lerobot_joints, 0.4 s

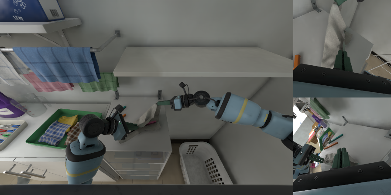R joints 86 47 -83 98 -56 27 -26, 539 -76 993, 26 87 -41, 77 -44 -45, 2. L joints 25 3 -12 128 39 -95 150, 415 59 949, 35 -67 -65, -88 -47 0, 3. Torso joints 473. Base. Head 0 43. Camera 151 0 1398, 73 0 -68, 0 -100 0
{"right_j1.pos": 85.7, "right_j2.pos": 47.2, "right_j3.pos": -83.3, "right_j4.pos": 97.9, "right_j5.pos": -56.5, "right_j6.pos": 27.1, "right_j7.pos": -25.9, "right_grip.pos": 2, "left_j1.pos": 25.5, "left_j2.pos": 2.7, "left_j3.pos": -12.3, "left_j4.pos": 128.3, "left_j5.pos": 39.5, "left_j6.pos": -95.3, "left_j7.pos": 149.7, "left_grip.pos": 2, "t1.pos": 473.0, "forward.pos": 0.0, "left.pos": 0.0, "turn_left.pos": 0.0, "pan.pos": 0.0, "tilt.pos": 42.9}

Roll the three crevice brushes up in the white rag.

{"right_j1.pos": 85.7, "right_j2.pos": 47.1, "right_j3.pos": -83.3, "right_j4.pos": 97.9, "right_j5.pos": -56.5, "right_j6.pos": 27.1, "right_j7.pos": -25.9, "right_grip.pos": 5, "left_j1.pos": 25.7, "left_j2.pos": 3.0, "left_j3.pos": -11.4, "left_j4.pos": 128.1, "left_j5.pos": 40.6, "left_j6.pos": -95.5, "left_j7.pos": 149.3, "left_grip.pos": 0, "t1.pos": 473.0, "forward.pos": 0.1, "left.pos": 0.0, "turn_left.pos": 0.0, "pan.pos": -0.1, "tilt.pos": 42.9}
